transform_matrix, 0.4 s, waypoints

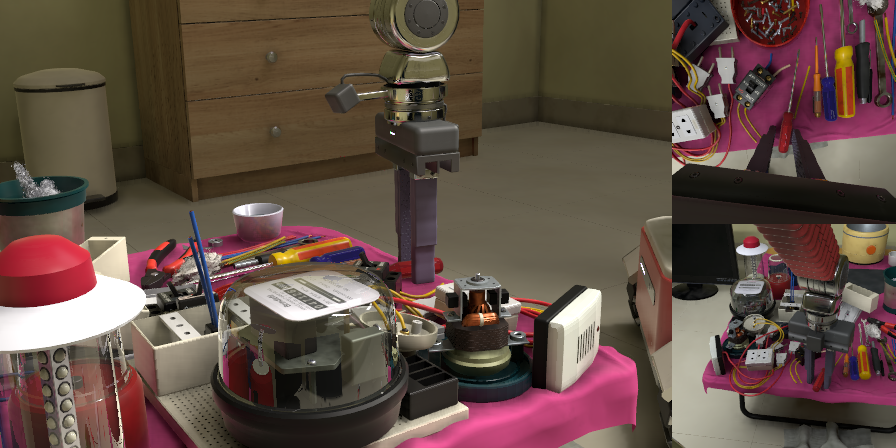R 586 310 12, -1 0 -100, 50 -87 0, 30. Camera 461 1158 307, 24 -93 -27, -97 -24 -3
matrix: 0.867 0.498 -0.006 0.586 0.498 -0.867 -0.003 0.310 -0.007 0.000 -1.000 0.012; gripper: 0.030

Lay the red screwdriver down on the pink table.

matrix: 0.867 0.498 -0.005 0.587 0.498 -0.867 -0.003 0.311 -0.006 0.000 -1.000 0.016
